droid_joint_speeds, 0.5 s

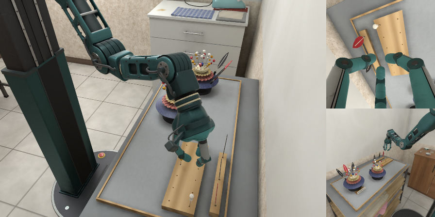R joints 26 35 75 -13 -66 -156, 592 -263 181, 13 -1 -99, -67 74 -10, 21, tips 0 -19 152, 16 9 153, -16 9 153. Torso joints 792. Base. Camera 638 -674 675, -24 74 -63, 95 30 -1

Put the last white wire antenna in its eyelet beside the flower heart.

[0.17, 0.20, -0.90, 0.04, 0.73, -0.01, 0.86, 0.000, 0.000, 0.000, 0.000, 0.000, 0.000, 0.000, 0.000, 0.000, 0.000, 0.000, 0.000, 0.000]
